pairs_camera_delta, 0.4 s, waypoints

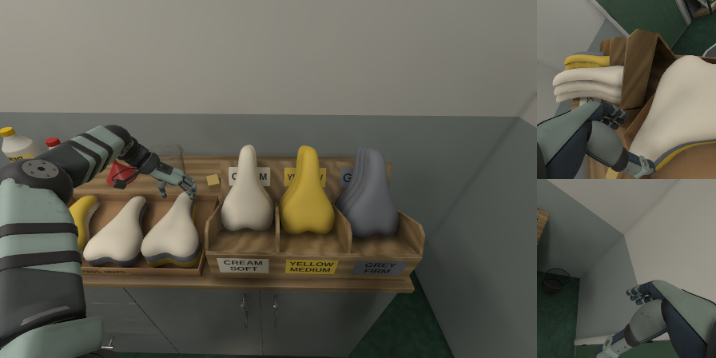R 532 78 223, 1 75 66, 74 -45 50, 81, tips 13 -10 103, 18 89 104, 3 90 105, -11 90 102. L -275 49 741, 0 70 72, -100 -1 1, 71, tips 13 3 104, 18 -81 106, 4 -81 105, -11 -81 102. Base. Head 23 41. Camera 1547, 0 -75 -66

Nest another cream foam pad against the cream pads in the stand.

R: position x=+0 y=+0 z=+0 rotation rx=+0.0 ry=-0.1 rz=+0.1 | L: position x=+0 y=+18 z=+16 rotation rx=+0.4 ry=+0.6 rz=-0.6 thumb thumb_x=+0 thumb_y=-1 thumb_z=+0 index index_x=+0 index_y=+1 index_z=+0 middle middle_x=+0 middle_y=+0 middle_z=+0 ring ring_x=+0 ring_y=+0 ring_z=+0 | base forward=+0 left=+0 turn_left=+0.0
